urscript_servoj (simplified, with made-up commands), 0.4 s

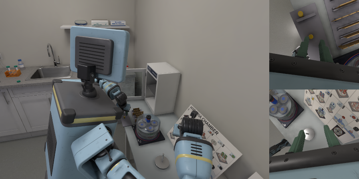R joints 127 84 -89 126 -78 68 3, 427 -314 292, 43 39 -81, 66 -75 -1, 50. L joints 95 53 -95 131 58 -92 -60, 394 244 64, 25 19 -95, 64 -77 1, 27. Torso joints 468. Base. Camera -72 -628 850, 47 74 -49, 85 -53 2
right: servoj([2.2163, 1.4618, -1.5619, 2.1972, -1.3590, 1.1915, 0.0460])
right: rq_move(140)
left: servoj([1.6574, 0.9199, -1.6540, 2.2876, 1.0044, -1.6120, -1.0446])
left: rq_move(192)
set_torso([0.468])
set_base([0.000, 0.000, 0.0000])

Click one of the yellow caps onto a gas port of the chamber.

right: servoj([2.2197, 1.4618, -1.5589, 2.1974, -1.3573, 1.1947, 0.0471])
left: servoj([1.6525, 0.9416, -1.7034, 2.2914, 0.9507, -1.5926, -1.0132])
